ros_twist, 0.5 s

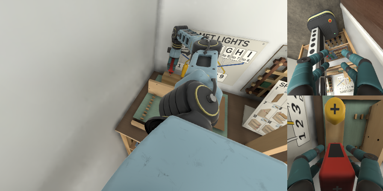R 229 -768 172, 0 1 -100, -7 100 1, 51, tips 19 -34 131, 19 34 131, -19 33 131, -19 -33 130. L 159 342 112, -3 -59 -81, 94 -28 17, 29, tips 19 22 131, 19 -23 131, -19 -23 131, -19 23 131. Base. Head -62 50. Camera 87 -69 661, 30 -57 -77, -88 -47 0

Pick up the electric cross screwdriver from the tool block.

right_twist: {linear: {x: 0.000, y: 0.000, z: 0.000}, angular: {x: 0.00, y: 0.00, z: 0.00}}
right_gripper: {position: 0.041}
right_thumb: {thumb_x: -0.002, thumb_y: 0.010, thumb_z: 0.000}
right_index: {index_x: 0.000, index_y: -0.009, index_z: 0.000}
right_middle: {middle_x: 0.000, middle_y: -0.011, middle_z: 0.000}
right_ring: {ring_x: 0.000, ring_y: 0.012, ring_z: 0.002}
left_twist: {linear: {x: 0.000, y: 0.000, z: 0.000}, angular: {x: 0.00, y: 0.00, z: 0.00}}
left_gripper: {position: 0.029}
left_thumb: {thumb_x: 0.000, thumb_y: 0.000, thumb_z: 0.000}
left_index: {index_x: 0.000, index_y: 0.000, index_z: 0.000}
left_middle: {middle_x: 0.000, middle_y: 0.000, middle_z: 0.000}
left_ring: {ring_x: 0.000, ring_y: 0.000, ring_z: 0.000}
cmd_vel: {linear: {x: 0.000, y: 0.000}, angular: {z: 0.000}}
head: {pan: 0.00, tilt: 0.00}
